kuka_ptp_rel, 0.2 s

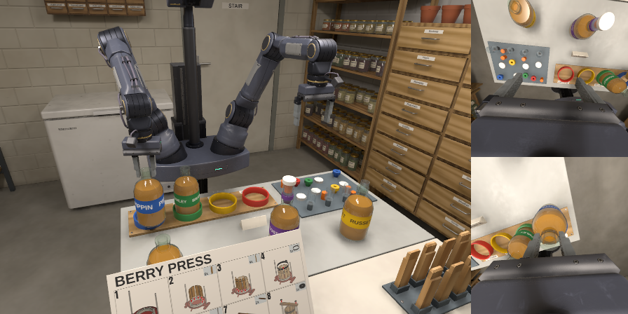R joints -20 12 -21 109 -19 61 23, 399 -254 988, 0 0 -100, -25 -97 0, 37. L joints -4 19 -3 68 -19 93 1, 484 300 1139, 0 0 -100, 0 -100 0, 110. Torso joints 492. Base. Camera 1269 -270 1447, -84 32 -43, 34 94 2

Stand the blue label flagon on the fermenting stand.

R: PTP_REL {A1 -1.38, A2 -4.14, A3 -0.94, A4 4.62, A5 -1.73, A6 -0.39, A7 9.25}
R: GRIP(0.1)
